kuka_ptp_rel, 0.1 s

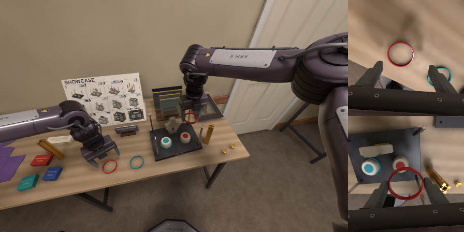R joints 113 8 -119 72 -73 30 -47, 564 -52 200, 0 -1 -100, 34 -94 0, 69. L joints 110 69 -128 116 -70 -2 -6, 394 326 77, 0 0 -100, 64 -77 0, 88. Torso joints 749. Base. Head 3 46. Camera 136 8 642, 70 3 -72, 5 -100 0

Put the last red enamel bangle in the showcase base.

R: PTP_REL {A1 -2.78, A2 -0.77, A3 -0.61, A4 -0.54, A5 1.94, A6 -2.04, A7 0.92}
R: GRIP(59.3)
L: PTP_REL {A1 -1.47, A2 0.90, A3 0.99, A4 -0.30, A5 0.01, A6 -0.64, A7 -0.89}
